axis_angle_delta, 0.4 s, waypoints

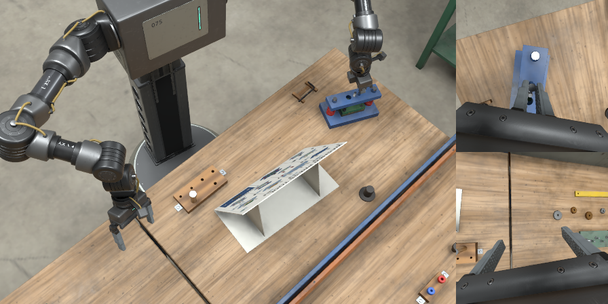R 560 -391 271, 40 -11 -91, 35 -90 26, 110. L 444 569 147, 9 25 -96, 94 -33 0, 14. Base. Camera 1124 -446 1679, -40 26 -88, 53 85 1

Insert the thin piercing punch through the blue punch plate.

right position: 0.0 0.0 0.0
left position: 0.0 0.0 -1.1; gripper: 0.0
base: 0.0 0.0 0.0
